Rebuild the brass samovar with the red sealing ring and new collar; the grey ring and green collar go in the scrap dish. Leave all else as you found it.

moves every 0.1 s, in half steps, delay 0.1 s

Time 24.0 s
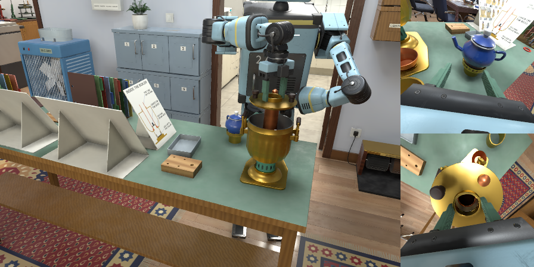C526 R567585499499600500590501544060e515538557 L565644570418539458453499589071e667594551

R451496586502500499500e405490538 L555448428518476488500
R443508592 L547446424518472488500
R440516592 L538444423517470486500
R438526589 L528446423517470486500
R437536581 L521446424516470487500
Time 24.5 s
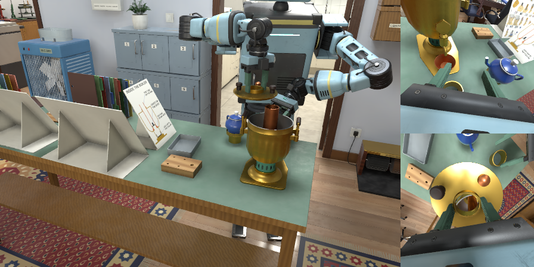C526 R553586521500600499590501544060e490537567 L579630551434555448434492575071e680575546

R437552571 L514446425516468487500
R437564561e434530556 L505444427516466487500
R441578545e446534548 L495442427514466489500
R449588529e460540540 L488442428512468490500
R457596514e474544526 L481444428511468488500
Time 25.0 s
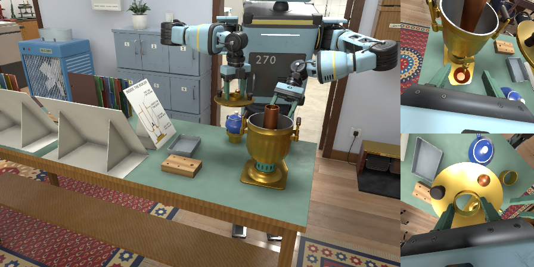C526 R536601538500600499590500544060e471545582 L582614531458569441414491551071e677556542

R466598502e485542517 L473440429510466487500
R473606496e495546507 L466444432510466490500
R480602491e503544497 L459438433508468491500
R487604490e509544492 L458450444505472491500
R490604490e514546489 L459462456502478493500
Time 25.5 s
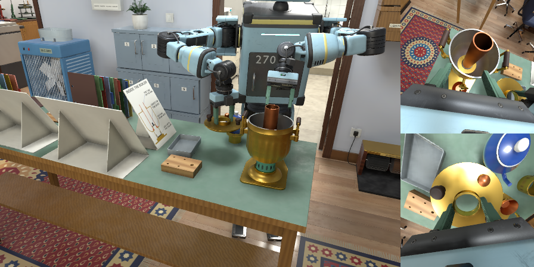C526 R527629538500600500590500544060e468557586 L574599511484578439402497522071e659544540

R492592491498500501500e515540490 L468472467500488497500
R496580495e515538490 L480488478
R502558496e514528492 L491494489
R502540499e509520492 L497498497
R500520500
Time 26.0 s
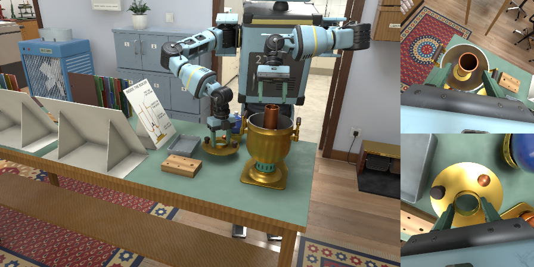C526 R526653536500600500590500544060e471568583 L567593503493579439401500511071e647541541

hold
L500498500
hold
hold
hold
